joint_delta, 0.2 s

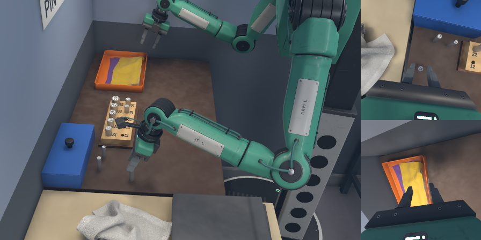R joints 20 13 -4 95 17 -95 85, 634 -301 125, 31 6 -95, -93 -18 -31, 45. L joints -4 34 -4 109 26 -80 24, 508 408 76, 37 6 -93, 19 -98 1, 32. Torso joints 797. Base. Camera 272 1252 899, 9 -80 -60, -98 -18 8

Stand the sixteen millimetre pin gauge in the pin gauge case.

L497499499497498505499500 B500500500
